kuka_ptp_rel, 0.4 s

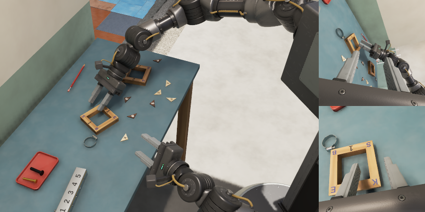R joints 47 61 -61 75 -29 -2 -110, 660 -488 42, 70 26 -66, 34 -94 0, 45. L joints 45 8 -48 83 -34 -6 -80, 606 -139 184, 32 -93 -16, -47 -30 83, 46. Torso joints 759. Camera 814 457 1014, -27 -63 -73, -92 39 1

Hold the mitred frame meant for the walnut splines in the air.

R: PTP_REL {A1 0.26, A2 -2.84, A3 -0.70, A4 -4.40, A5 0.89, A6 1.16, A7 -1.77}
L: PTP_REL {A1 -0.01, A2 -0.02, A3 -0.02, A4 0.09, A5 0.01, A6 -0.10, A7 0.01}
